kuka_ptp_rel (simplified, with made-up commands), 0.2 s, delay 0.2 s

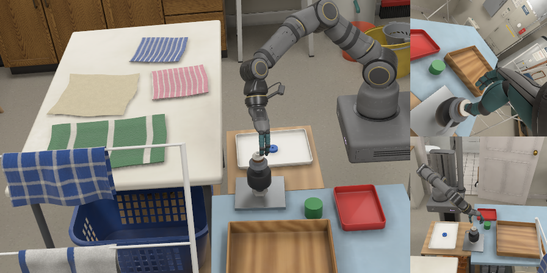R joints 15 42 63 84 -6 51 -59, 445 320 194, 3 3 -100, -7 100 3, 44, tips 13 11 104, 18 68 105, 3 68 105. Torso joints 575. Base. Camera 467 1647 1221, 8 -80 -59, -99 -3 -10

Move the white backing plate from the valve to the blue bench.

PTP_REL {A1 -0.21, A2 0.04, A3 -0.21, A4 -0.19, A5 -0.06, A6 0.16, A7 0.30}
GRIP(44.4)
